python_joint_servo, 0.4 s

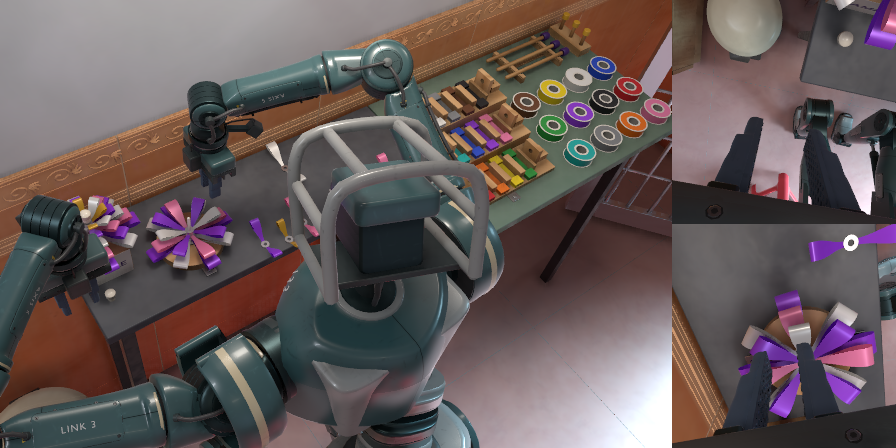R joints 121 10 -116 86 -57 75 -22, 461 -8 907, 1 0 -100, -100 6 0, 22. L joints 131 73 -109 123 -69 100 -133, 340 305 949, 1 0 -100, -6 -100 0, 35. Torso joints 253. Base. Camera -297 422 1943, 42 -44 -79, -61 -78 11
right.servo_j([2.118, 0.175, -2.026, 1.502, -0.991, 1.304, -0.392])
right.gripper.move(0.022)
left.servo_j([2.285, 1.272, -1.904, 2.152, -1.210, 1.747, -2.319])
left.gripper.move(0.035)
torso.move(0.253)
base.move(0.000, 0.000, 0.000)

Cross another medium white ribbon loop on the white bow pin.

right.servo_j([2.043, 0.456, -2.013, 1.599, -1.145, 1.358, -1.102])
left.servo_j([2.284, 1.272, -1.905, 2.153, -1.212, 1.746, -2.318])
torso.move(0.254)
